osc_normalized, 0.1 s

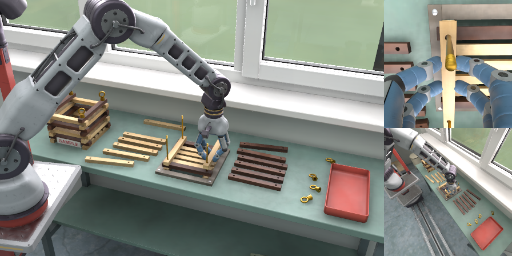R 816 334 782, 0 0 -100, -98 18 0, 12, tips 19 -13 146, 18 15 145, -18 15 146, -18 -14 146. Base. Camera 932 -828 1584, -13 85 -52, 99 16 0

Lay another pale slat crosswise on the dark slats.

[0.000, 0.001, -0.027, 0.000, 0.000, 0.000, 1.00, 0.000, 0.000, 0.000, 0.000, 0.000, 0.000, 0.000, 0.000, 0.000, 0.000, 0.000, 0.000, 0.000, 0.000, 0.000]
